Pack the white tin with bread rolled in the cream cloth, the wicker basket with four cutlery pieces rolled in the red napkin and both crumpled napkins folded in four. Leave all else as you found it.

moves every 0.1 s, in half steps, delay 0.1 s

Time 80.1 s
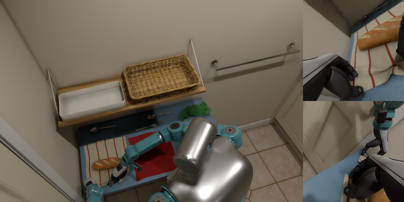C552 R441845371500600500413500451024t515527625i522566626m504566625e525787415 L402845355500600500570500429026t515474624i521432626m504432626e433765274

hold
Rm499501501 L500502500
R500504500 L500504500
L500506500
Rm500502500 L500508500
R500506500 L500508500499502498500
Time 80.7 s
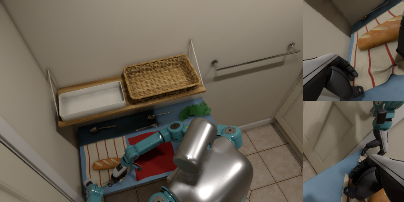C552 R441845371500600500413500451024t515527625i522566626m504566625e525787415 L402845356499600501570501429026t515474624i521433626m504433626e433765274

Lm499500500
L500506500
hold
Rt500503499i500498499m500501500 Lt500497500i500502500m500501500
Rt501508498i499494499m500498500 L498506501t501490498i500506499m501503499
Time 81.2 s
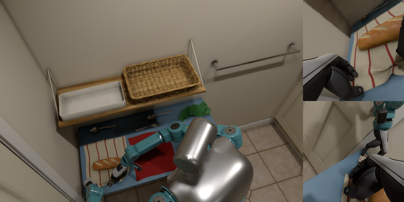C552 R441845371500600500413500451023t515528624i521565625m504566625e525787415 L402845356500600500570500428025t515474624i521433625m504433625e432765274

Rt501517495i499489497m500495499 Lt502480494i499513496m501507498
Rt502525491i499484495m501492498 L496506502t503472489i499519493m501510496
Rt503529486i499481491m501490496 Lt503473487i499519492m500511496
R501502502t503521490i499486494m500491497 L497502504t502483492i500513495
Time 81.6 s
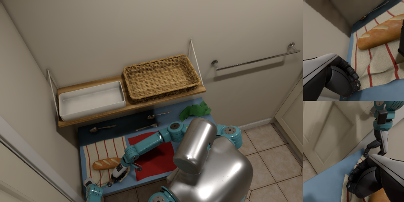C552 R441845371500600500413500451000t516546619i520554622m504560623e525787414 L401846356500600500570500428000t516454618i520445622m505442622e432765274

Rt500488506i501504503m499502503 L497502504t503484492i500515494m500505499
Rt501489505i502504502m500505504 L497504504t503484492i499516493m500504499
R500502500t502506499i501493498m500499501 L497504504t499513506i499494503m500495504
Rt503525488i499483493m501492497 L496504502t500511506i501497503m500497504
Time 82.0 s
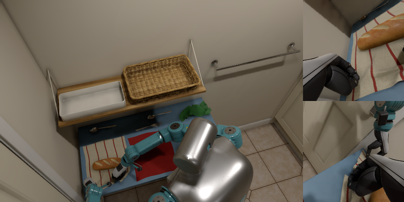C552 R441845371500600500413500451002t515540623i521557624m504558624e525787415 L401846357500600500570500428000t514452618i519445623m504447622e432765275

Rt499499502i500500501m500498501 L496506500t501506505m500500503
R498504501t500495503i501500502m500499502 L496506502t501499502i501500502
Rt501497503 Lt500497501i500502501m500504501
Rt501501501i501498501m500498501 L498508501t501495500i500504500m500505500
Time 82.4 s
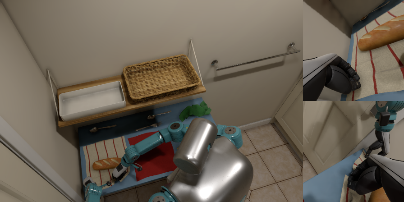C552 R441845371500600500413500451000t514542624i521554625m504554624e525787415 L401845357500600500570500428000t514460625i521445625m504446625e432765275

Rt501503501i500496500m500497501 Lt501494500i500505500m500505500
Rt501504500i500495500m500497501 L498508501t501493500i500505500m500505500
Rt501505500i500495499m500496501 Lt501493499i500506499
Ri500494498m500495500 Lt502480493i499512495m500507497
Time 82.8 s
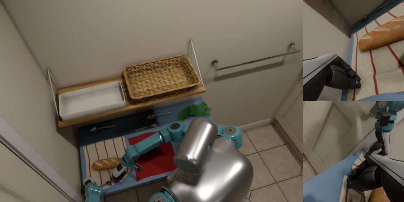C552 R441845371500600500413500451000t514542625i521552626m504551625e525787414 L400845357500600500570500428000t514459626i521449626m504451626e432765276

Rt502516494i499488495m500495497 L499508498t505465485i497521490m501511494
Rt504532486i497479490m500491495 Lt507455476i496526485m501514491
R501508502t506542477i496472485m501488493 Li496524486m502513492
Rt506539478 Lt508459477
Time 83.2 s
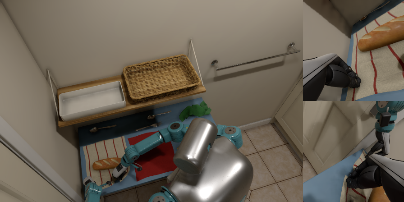C552 R441845371500600500413500451000t514547624i522550625m503547624e525787415 L401845358500600500570500428000t513454625i522453624m504454625e432765276

R503504501 L499502498t507461478
R506500499i496474485 L500500496
R508496498 L500494496
R510490497 L502490495
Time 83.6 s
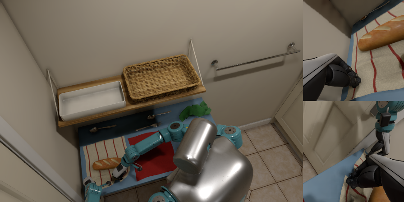C552 R442845371500600500413500451000t513549624i522548625m504547624e526787416 L400845357500600500570500428000t513453624i522453625m504454625e432765275

R512486496 L502486495
R512486496 L502488495500498500500
R512488496 L500488496
R512488496 L501488497t502502500i499497500m500496500
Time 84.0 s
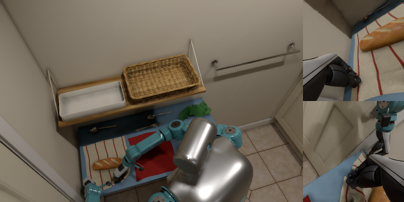C552 R444842370500600500413500451000t513549624i522548625m504547624e527787418 L401842356500600500570500429000t513453624i522453625m504454625e433764273

R510490497 L501488497t502504500i499497501
R507492496t502495501i499502501m501503501 L501490497
R504496498t502494501 Lt502490496i499509497m500502499
Lt502488495i499510496m500503499
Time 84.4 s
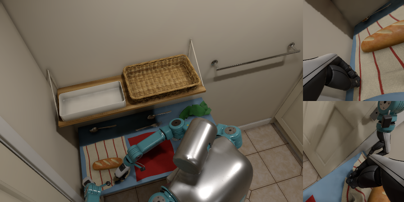C552 R446840369500600500413500451000t514546624i522551626m504548625e527786420 L401840355500600500570500429000t514457624i521448626m504451625e433763272

Rt501498499i500499499m499503501 Lt501492497i500506497m500501499
Rt500501499i500498499m499502501 Lt501498499i500502499m500499500
R500500500t500502498 Lt501500499i500501499
Rt500499499i501501500m499503501 Lt501499499
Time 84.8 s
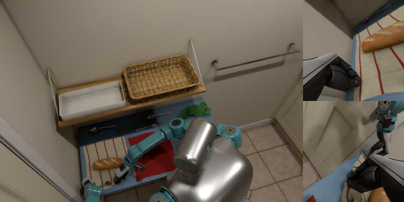C552 R446840369500600500413500451000t513544624i521550625m504548624e527786420 L401840355500600500570500429000t514456624i522448626m504450625e433763272

Lt500498499i500502499
Rt500500499
Rt501503499i501502500
Ri501503501
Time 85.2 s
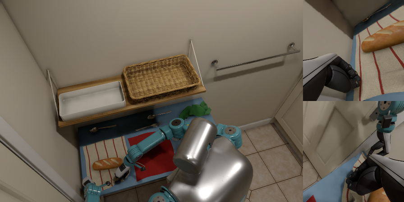C552 R446840369500600500413500451000t512542623i522548625m503551625e527786420 L401840355500600500570500429000t514457624i522448625m504450625e433763272

R498500501500504500500t501500500i501506501m499502500 L500500500501498502500t500501500i500499500m500497501
R498500501498506501500t501495500i501509501m500505500 L502500499t500506500i501495500m500494501
R498502501498506501500t501491500i501512502m500507500 Lt500509501i501493501m500492501
R496502502500506500500t501494500m501504500 L502498499501498502500t500507500i499495500m500495500
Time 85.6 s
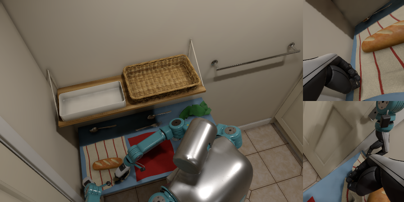C552 R445840370500600499411499454002t513538623i523555626m503556625e528787420 L401840355499600500571501430002t514462624i523444626m504445625e433763272

R496502502501508502500t501494501i499506500m501505501 L503498501t500506500i499495500m500494500
R496502502499508503500t501495501i499504499m501505500 L504498500501498502500i499496500
R497502504499508503500i499503499 L504500498501496502500t501505500i499495500m500495500
R496502502498510501500t501496501i499503500m500504500 L504500498t501504501i499496500m500496500
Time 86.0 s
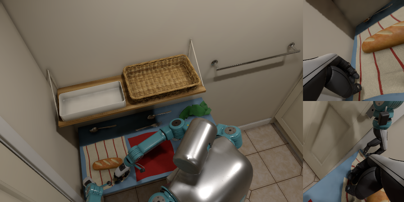C552 R445841370498600499409498459015t514532624i522562626m504561625e528787420 L402840355498600501572502431014t514468624i522438626m504439625e434763271

R496502502499510503500i499503500m500503500 L502500499501496502500t501504501i499496500m500495500
R496502502499510503500t500496500i500504500m500504500 L503500501t500504501i500497500m500496500
R497502504499510503500t501497500i500503499 L504500500503498501500t500504500i500496500m500496500
R496502502500510500500m500503500 L504498500503498501500
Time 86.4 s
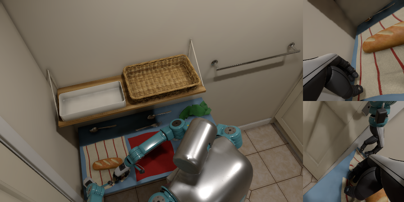C552 R444841371497600499406496466024t515527624i522566626m504566625e528788420 L402840355497600502574504433024t515473625i521434626m504433625e434764271

R496502502500510500500t501497500i499503500m500504500 L502498499501496502500t500505500i500495500m500496500
R496500502499508503500t500496500i500504500 L502500499t500503500i500498500
R496500502499508503500m501503500 L503500501500498500500t500504500i500496500m500496500
R498502501t500497500i500503500m501503500 L502500499500498500500
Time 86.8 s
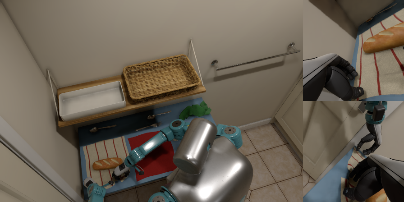C552 R443841371496600498404495472032t515524624i521570625m504570625e529789419 L403839355496600503575505434034t515477625i521429626m504429625e434764271

R498502501500506500500t500497500 L502498499501498502500t500504500i500496500m500496500
R498502501500506500500t500498500m500502500
Ri500501500
hold
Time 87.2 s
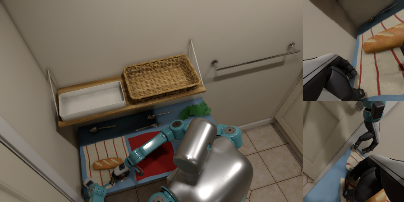C552 R443842371496600499403495475036t515522624i521572625m504573625e528789419 L403839355495600503576505435040t515481625i521426626m504425625e434764271

hold
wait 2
R497500499498500505500
R496500497498500510500
R495500496498500513500
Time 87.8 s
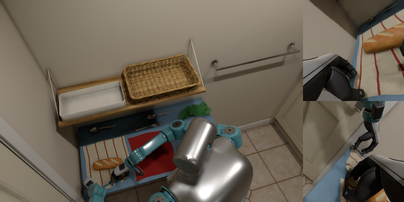C552 R442842371492600498403492475036t515522624i521572625m504573625e529790419 L403839355495600503576505435040t515481625i521426626m504425625e434764271

R495500496498500513500
R493502495496500514500
R492502493495500516500e510512506
R493500495495500516500e512514505
